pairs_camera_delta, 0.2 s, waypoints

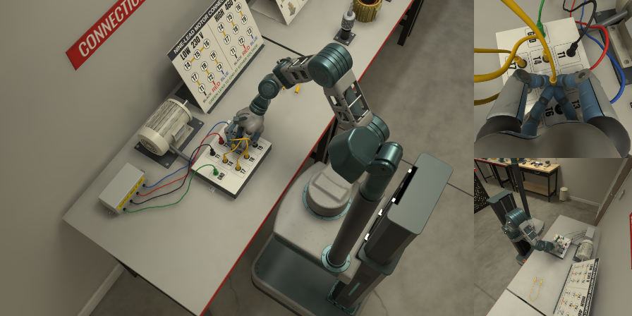R -1 -46 1686, -43 72 54, -4 -61 79, 9, tips 0 -18 155, 19 0 156, 0 10 152, -7 0 152. Base. Camera 1539, -5 -46 -89

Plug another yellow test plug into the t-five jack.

position x=+0 y=-2 z=-2 rotation rx=+0.2 ry=+0.7 rz=-0.2 thumb thumb_x=+0 thumb_y=-1 thumb_z=+0 index index_x=+1 index_y=+0 index_z=+0 middle middle_x=+0 middle_y=+1 middle_z=+0 ring ring_x=-1 ring_y=+0 ring_z=+0 | base forward=+0 left=+0 turn_left=+0.0
